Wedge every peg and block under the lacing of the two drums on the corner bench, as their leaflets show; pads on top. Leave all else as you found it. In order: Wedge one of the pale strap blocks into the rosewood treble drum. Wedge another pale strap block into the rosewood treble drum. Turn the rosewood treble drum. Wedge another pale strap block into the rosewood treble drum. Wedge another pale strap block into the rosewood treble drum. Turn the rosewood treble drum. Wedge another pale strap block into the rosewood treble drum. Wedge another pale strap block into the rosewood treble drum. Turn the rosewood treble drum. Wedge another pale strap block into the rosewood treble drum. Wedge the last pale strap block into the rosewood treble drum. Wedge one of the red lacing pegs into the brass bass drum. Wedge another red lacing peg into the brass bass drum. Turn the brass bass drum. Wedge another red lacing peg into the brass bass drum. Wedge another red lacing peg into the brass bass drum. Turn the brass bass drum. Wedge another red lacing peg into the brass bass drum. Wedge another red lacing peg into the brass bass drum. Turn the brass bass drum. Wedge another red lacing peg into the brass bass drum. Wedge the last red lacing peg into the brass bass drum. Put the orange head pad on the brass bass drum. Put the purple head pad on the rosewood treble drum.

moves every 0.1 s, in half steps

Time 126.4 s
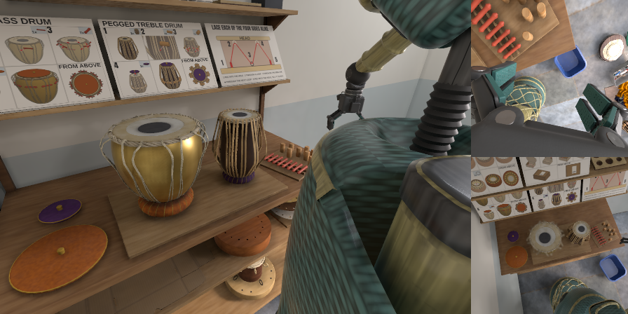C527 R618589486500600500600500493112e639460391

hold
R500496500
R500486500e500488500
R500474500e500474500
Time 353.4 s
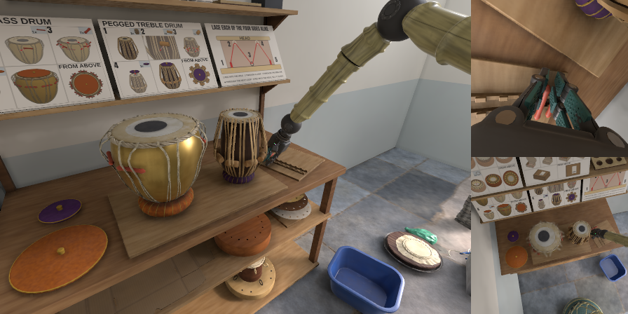C527 R543635507468590530434456561014e616489438

R498494499
R499472497
R501446492499500502500
R510434467499498508500
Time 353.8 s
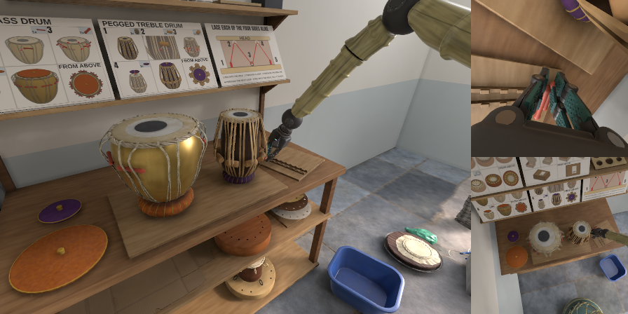C527 R543627506467590530435455561014e619485437

R518436440498496516500
R524448417498496523500
R529460404497494525500
R525464398497492526500
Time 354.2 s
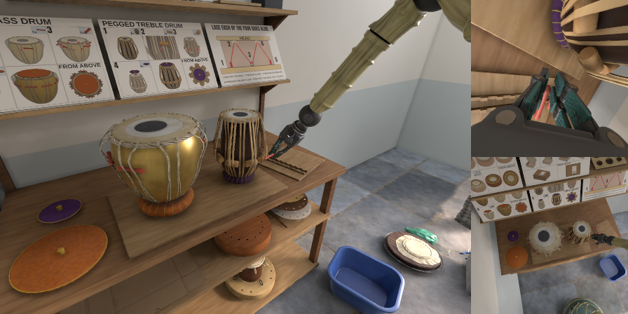C527 R549617488451583528441445559014e631471433

R517462396496492528500e582472492
R509462395498494529500e567476491
R499462393500496530500e553478490
R492462397502496529500e540484489
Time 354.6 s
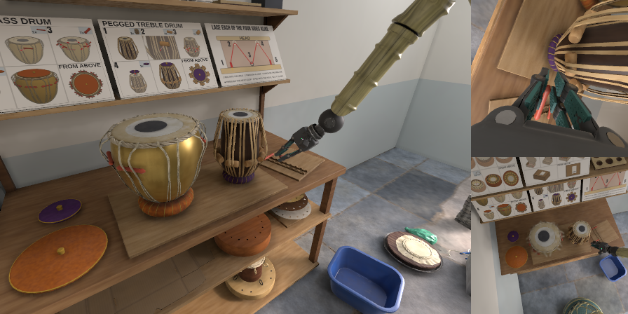C527 R550608465434571525452434558014e644464430

R483460398502494529500e529488491
R470458402503494527500e512492496
R458458406505494527500e496496499
R449460408507494526500e480502501
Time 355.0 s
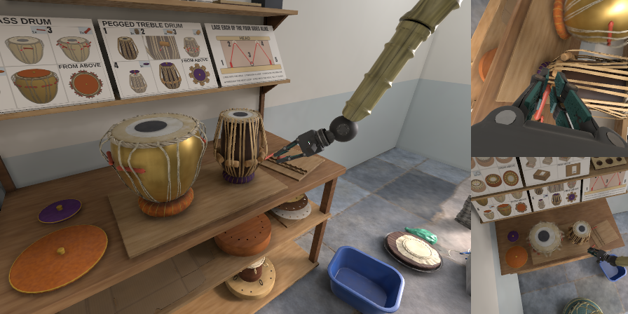C527 R544599444420555525464424553014e645461428

R443464413511494523500e469508503
R433462417513492522500
R427464422516490519500
R422466428519490518500e422506497
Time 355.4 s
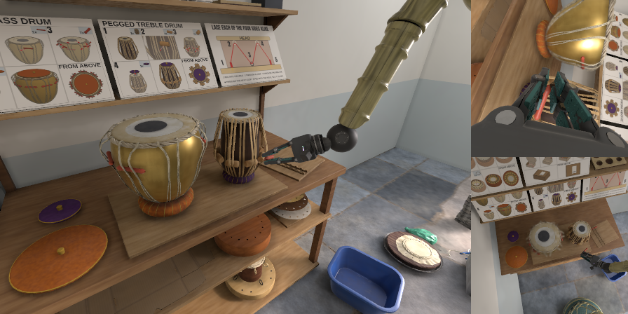C527 R529591427412540525473414543014e634461427

R419468431522492517500e415510494
R417468435524492515500e409510487
R414468438526492516500e404512483
R411470441527494519500
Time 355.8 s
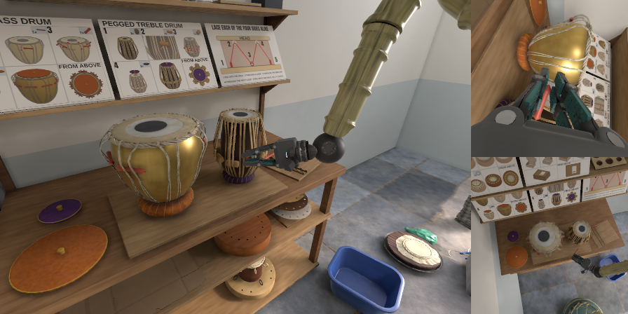C527 R510584413406524526482405525014e614462424

R409470445527496519500
R407472446527496519500e395520467
R410472449527496519500e404522466
R425476459524498515500e418520467
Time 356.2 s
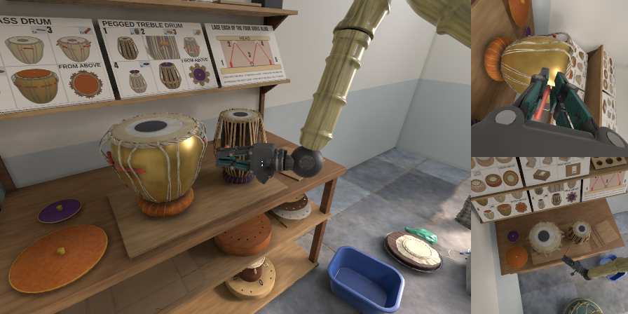C527 R490578402404506526495400505014e591466417

R443482468519498511500e441516476
R470490483510498508500e467510486
Re487504495
R500498500
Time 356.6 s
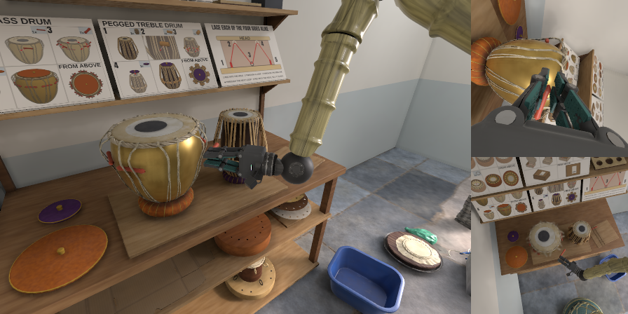C527 R485577398403500525499400499014e583468414

hold
R497500497503500499500
R488500481505500498500
R479500464505498498500e472500479
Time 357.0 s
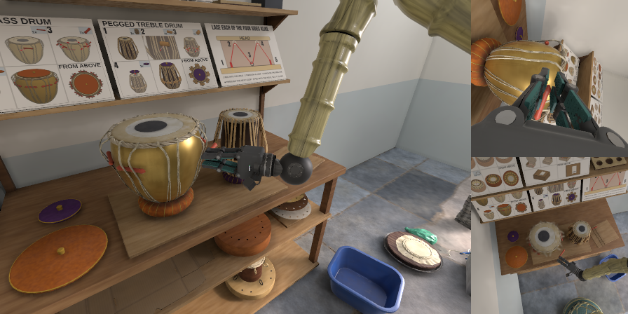C527 R483577396403501525498400496014e581467412

R469500457e466504477
R464502459503500499500e463506478
R461502468
R460502481500500500500
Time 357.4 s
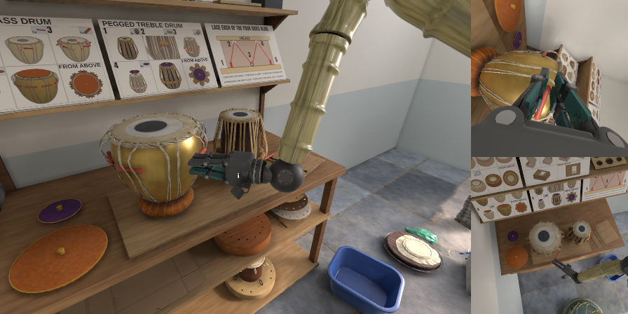C527 R475577388403501525498400495014e573468407

R465500496
R472500507
R485502518
R497500526
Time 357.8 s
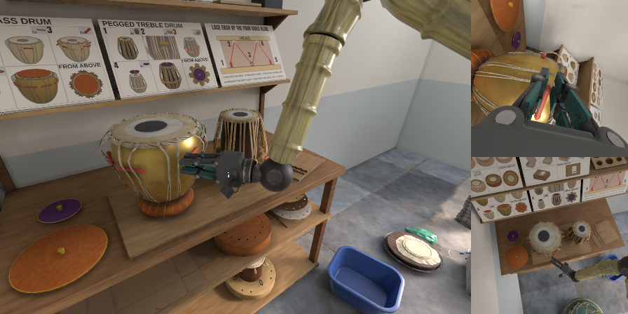C527 R470578390403501525498400495014e571469406

R508500537e525502520
R513500545e531502524
R517500553e531502524
R515500552e528500521
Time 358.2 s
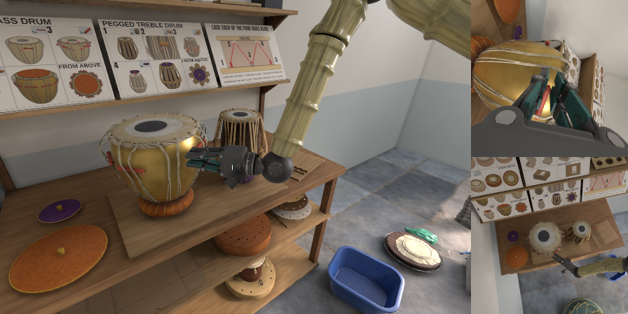C527 R473578401403501525498400495014e576469410

R512506543
R509512533
R504516523
R501522513
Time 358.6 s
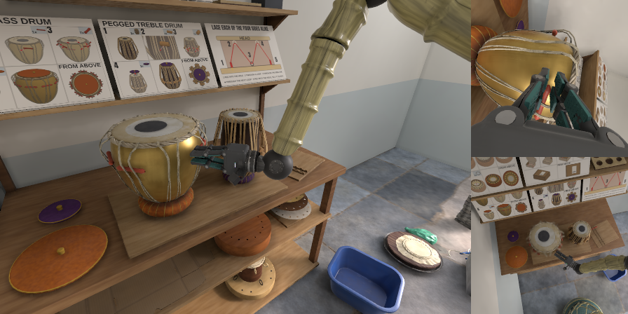C527 R474580408403501525498400495014e579471413

R498526506
R497526503
R497514501
R496506499
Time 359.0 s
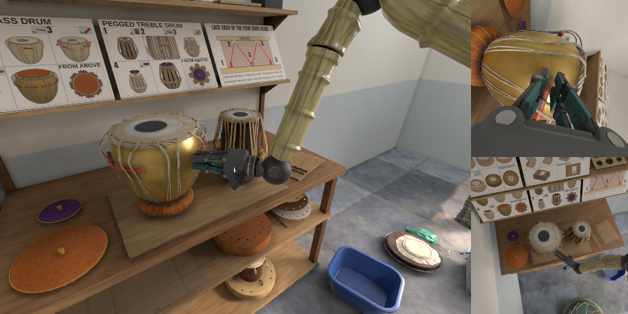C527 R474584408403500525498400494014e576475414

R496502499
hold
hold
hold
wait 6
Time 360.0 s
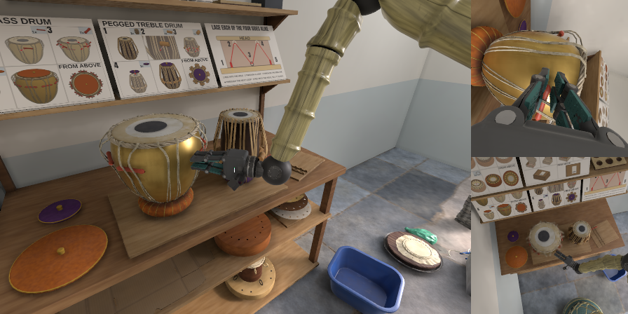C527 R474585408403501525498400495014e576475414

hold
hold
hold
hold
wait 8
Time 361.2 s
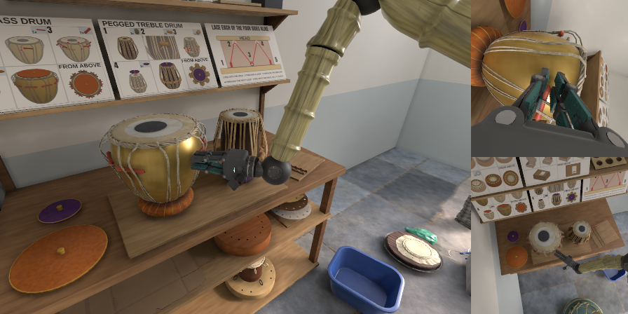C527 R474585408403501525498400495014e576475414

hold
hold
R498500499
hold
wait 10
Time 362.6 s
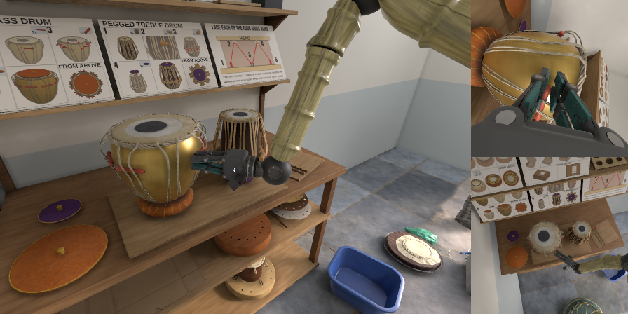C527 R474585408403501525498400495014e576475414

R498500499500500500510
R498500499500500500508
hold
hold
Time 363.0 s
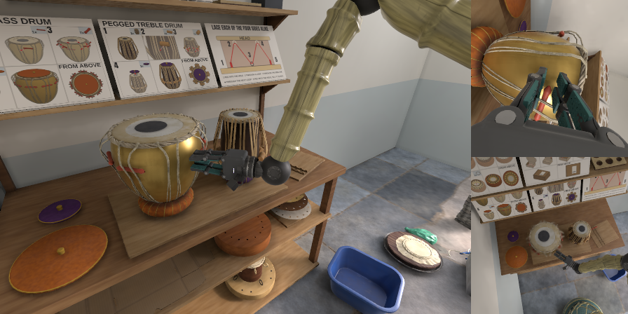C527 R473585408403501525498400495022e576475414

R515498495e512500509
R538496489e524498515
R562496487498500499500
R577498488497500497500
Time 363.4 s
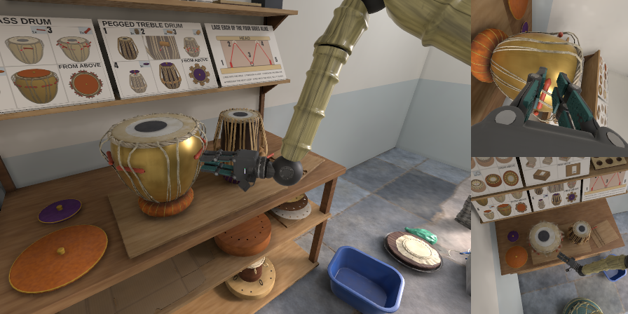C527 R483585406403502525497400496022e581474416

R581506505495504490500
R584518531490510481500e560470518
R583524552486512474500e567462514
R586528562485514471500e567456508
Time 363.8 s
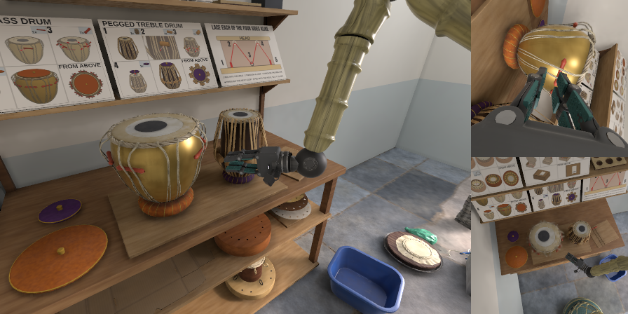C527 R499588412406516530484401503022e592467419

R583528563486514469500e562456500
R581528564484514468500e556456493
R580528566483516470500e551458494
R577528567484516473500e545464493
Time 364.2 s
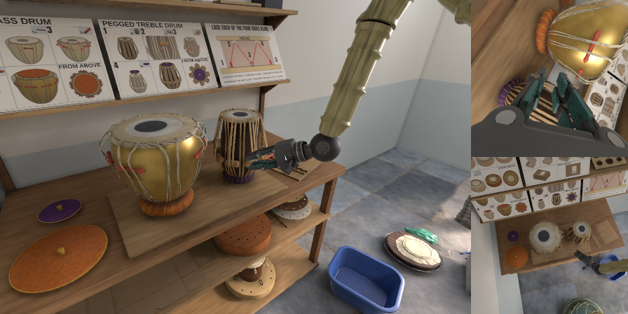C527 R517594427415539536465408516022e606459419

R576530571484516473500e540468491
R575530575486516474500e533472491
R571530573486516474500e526478493
R568532574486514474500e522482493
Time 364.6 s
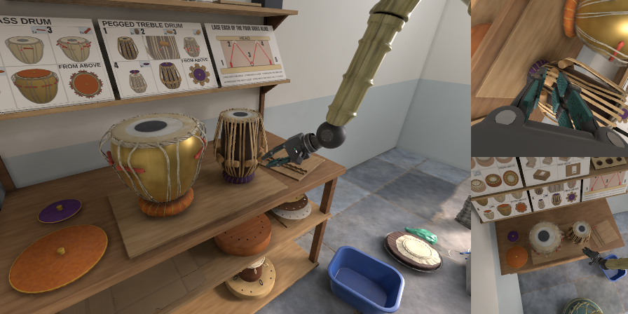C527 R534601442429558540451418530022e614454419

R564532579486514475500e515490495
R560532584486514475500e511496500
R553532588488514476500e504504506
R545532591489514479500e498512510
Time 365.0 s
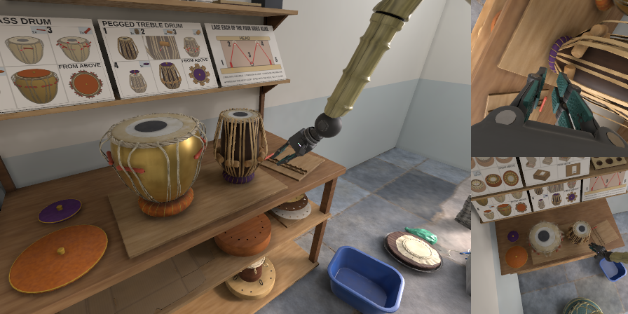C527 R547608461444573539441432544022e618454420

R533534595489512479500e493522514
R519534597488510481500
R506532598489510483500
R495532599491508484500
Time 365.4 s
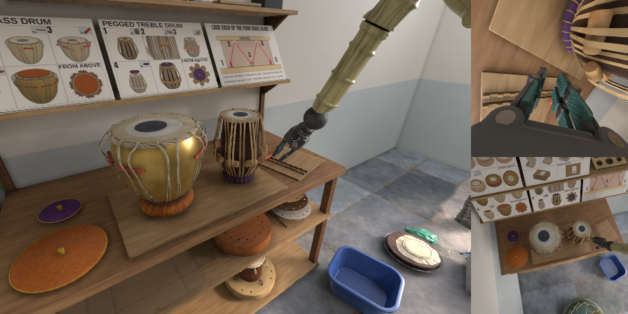C527 R551617485459584535436446555022e618461425

R479530597492506486500
R463526593492504488500
R461522582492504493500
R466518564495504496500
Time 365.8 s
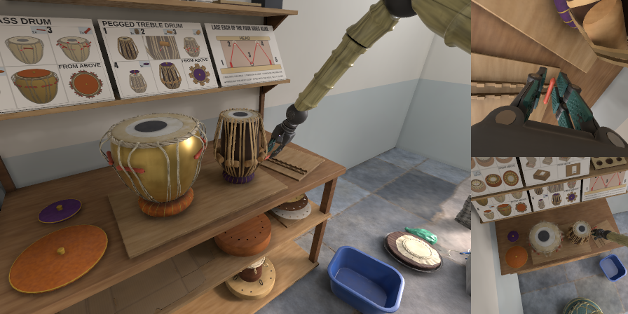C527 R545622502467589531434455560022e614474431

R476510540499502497500
R487500517
hold
R500496496
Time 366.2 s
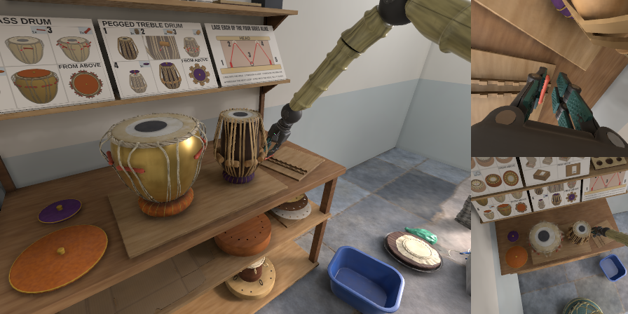C527 R542623508468590530434456561022e612479433

R499498497500500500500
hold
hold
R495514502
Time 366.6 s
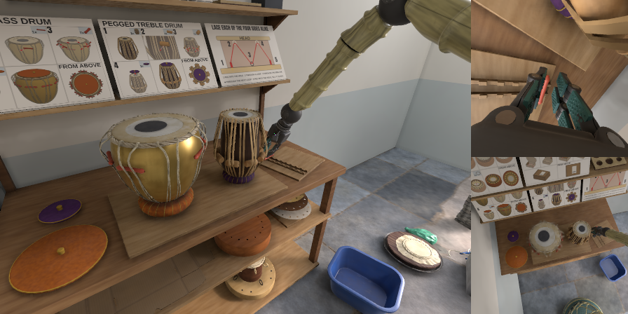C527 R542624508468590530434456561022e612479433

R489530507
R488538510
R487534512
R488530508
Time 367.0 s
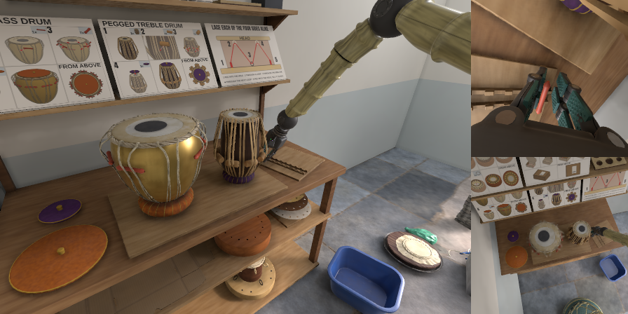C527 R539632510468590530434457561022e609487435

R489524507
R495514502
hold
R501498498
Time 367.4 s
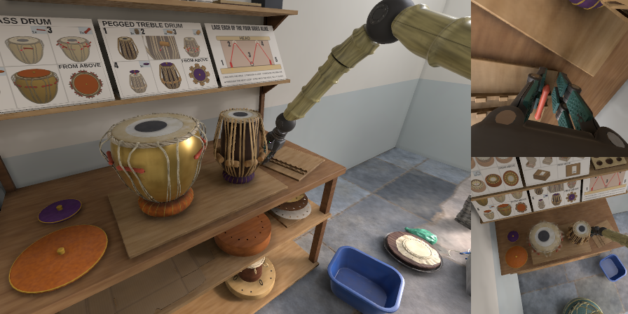C527 R538635511468590530434456561022e608491436

hold
hold
hold
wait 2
R499496497
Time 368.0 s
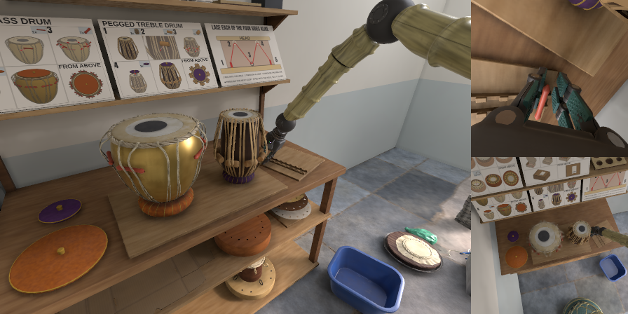C527 R538635511468590530434456561022e608491436

hold
hold
hold
R500498500500500500478
hold
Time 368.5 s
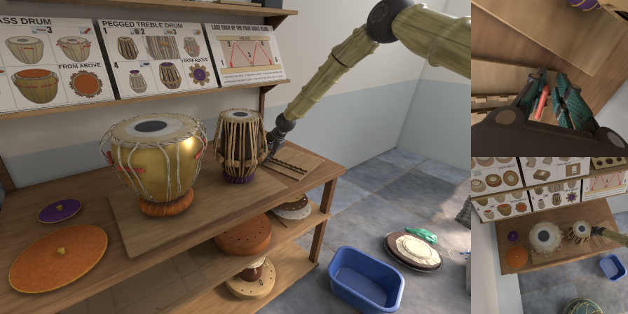C527 R538635511468590530434456561021e608490436

hold
hold
R501484498
R501458496
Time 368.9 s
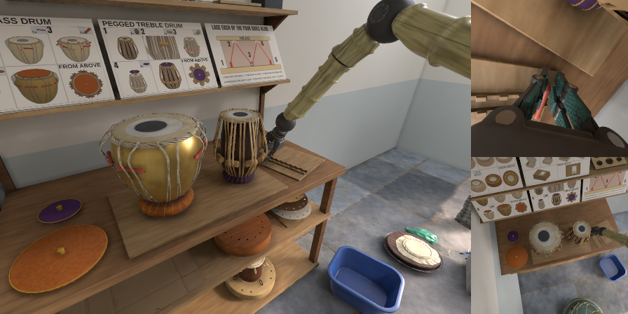C527 R538634511468590530434456561013e608490436

R510440480499502504500
R526438454497508507500
R542450432498512512500
R550464416494514515500
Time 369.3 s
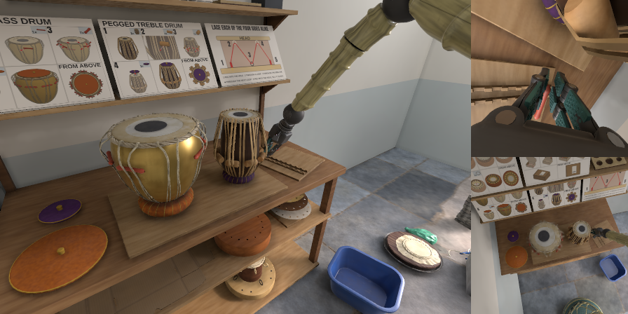C527 R543622503465588531440453565013e615476432

R550474406494514517500
R541476400494514517500
R528474395496512516500
R514470392497512514500e525450473
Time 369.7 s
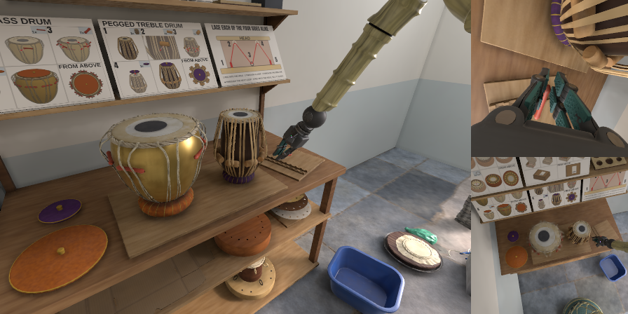C527 R552616482457584532453449572013e625463428

R504468393498510512500
R492468395500508511500
R478468398505506510500
R463470399508502507500e441458457
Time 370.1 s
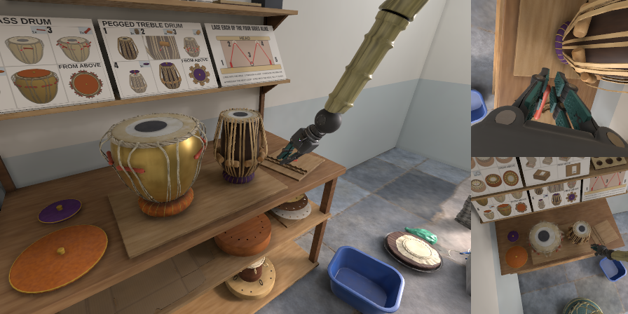C527 R552610462452580535462445575013e623453420

R451470403509500503500e424462451
R442470408511498504500e411466441
R436472414514496503500e399470433
R430472419516496502500e396474425
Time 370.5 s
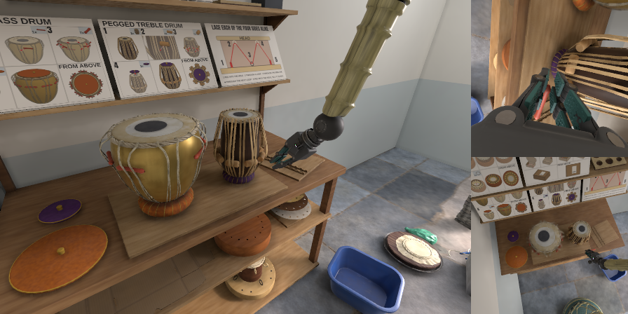C527 R539603439449575542464437569013e604445407

R425470421518496503500
R423472426522494504500
R420472430524494505500e388492401
R416474433524496505500e393500396
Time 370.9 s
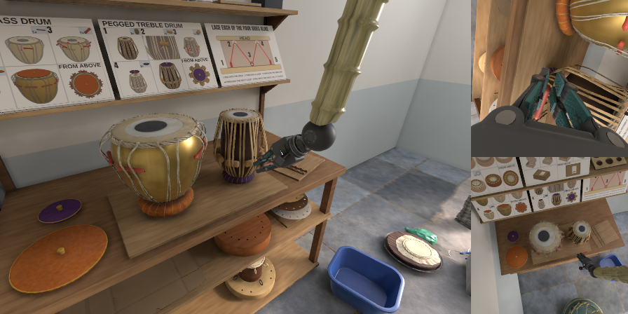C527 R522597423445566551463426556013e579441387

R416474434526496505500e399504388
R416474434526498505500e405510382
R411474435525500507500
R412474438524502509500
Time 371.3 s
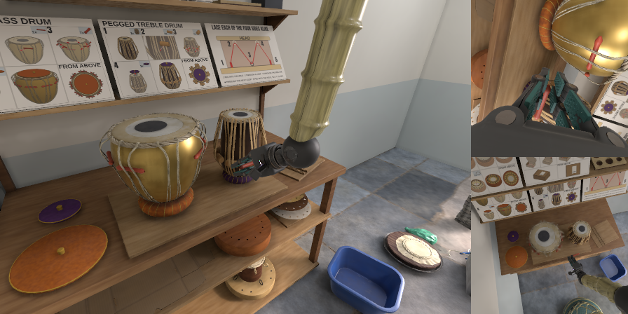C527 R504591408442553562466416541013e558443361

R412474439526502512500e428526377
R409474441526506512500e439532390
R408476442525508514500e455534443
R408478444524510515500e467538492
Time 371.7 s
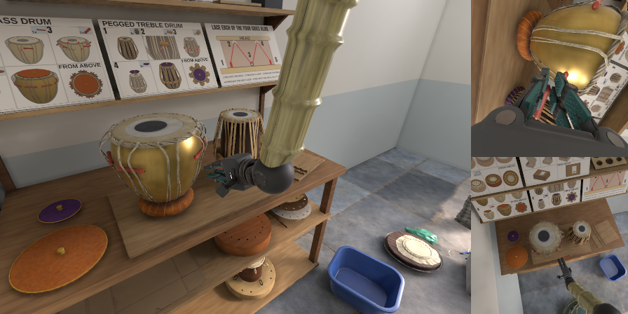C527 R484586395441536572475407526013e546449340

R407478446523510517500e468544512
R406478448523510517500e464552506
R405476445525512518500e460560509
R405476445525512518500e458568514
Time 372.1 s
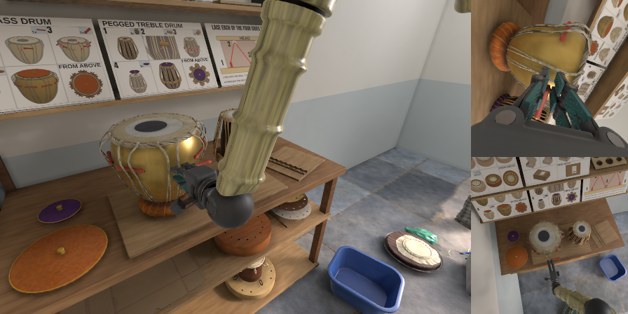C527 R464581383445516582488401511013e538460341

R415478453522510517500e462564511
R432482464519506513500e468560516
R456488475514504509500e480546520
R480494490e492524516
